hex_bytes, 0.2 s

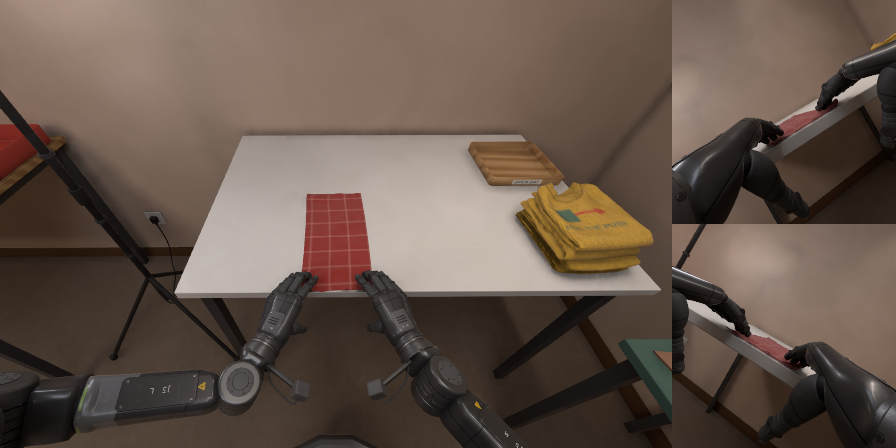R 68 593 324, -36 70 61, -18 -70 69, 96, tips 15 -13 123, 21 106 124, 4 105 126, -12 107 121, -28 104 102. L -64 594 321, 34 71 62, -17 69 -70, 96, tips 15 12 123, 21 -105 124, 4 -106 125, -13 -107 122, -28 -103 103. Base. Head 0 42. Camera 1347, 0 72 69, 100 0 0

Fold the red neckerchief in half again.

8147D980C7277FE7CB0008008008008008008008008147FF80080080080080080080B83080A8DF80F81C0008008008008008008008017F47F9800800800800800800800800800800800
